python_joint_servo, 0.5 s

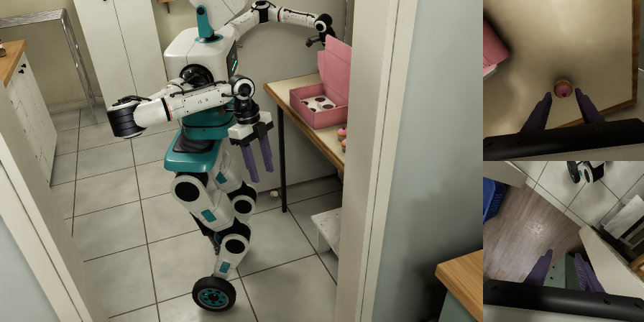R joints 63 112 -49 136 97 -88 64, 283 -443 998, 17 -12 -98, 59 81 0, 52. L joints 107 63 -111 92 82 -71 39, 555 424 933, 31 12 -94, -17 98 7, 55. Torso joints 346. Base. Camera 414 -1381 1679, -16 81 -56, 99 14 -9
right.servo_j([1.093, 1.953, -0.863, 2.366, 1.690, -1.531, 1.114])
right.gripper.move(0.052)
left.servo_j([1.863, 1.106, -1.940, 1.605, 1.436, -1.244, 0.684])
left.gripper.move(0.055)
torso.move(0.346)
base.move(0.000, 0.000, 0.000)

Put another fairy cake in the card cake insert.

left.servo_j([1.786, 1.079, -1.946, 1.552, 1.413, -1.165, 0.680])
